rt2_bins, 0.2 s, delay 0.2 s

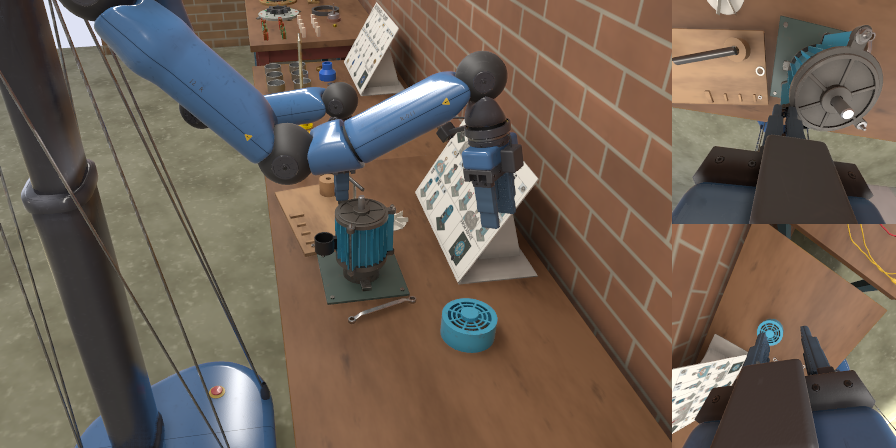R 652 -334 366, 17 -19 -97, -74 -67 0, 46. L 452 64 194, 0 0 -100, 1 -100 0, 8. Base. Camera 284 -1138 906, 11 83 -55, 99 -14 -2

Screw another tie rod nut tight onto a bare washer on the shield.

0 128 128 128 128 128 128 129 128 128 128 127 128 40 240 128 128 128
